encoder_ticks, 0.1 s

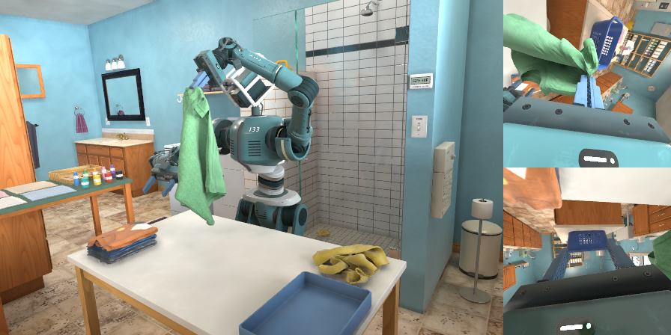R joints 65 37 -68 118 24 -72 53, 552 -74 1065, 83 24 -50, -34 93 -12, 70. L joints 134 32 -82 87 82 -94 -35, 516 148 1422, 79 1 -61, 61 1 79, 3. Torso joints 425. Base. Camera 1258 973 1382, -76 -62 -20, -63 78 -5
2793,2472,1271,3394,2324,1225,2651,70,3568,2415,1117,3041,2984,984,1646,3,425,0,0,2048

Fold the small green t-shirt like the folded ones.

2824,2427,1201,3422,2174,1210,2792,70,3569,2415,1117,3040,2984,984,1644,0,424,0,0,2048
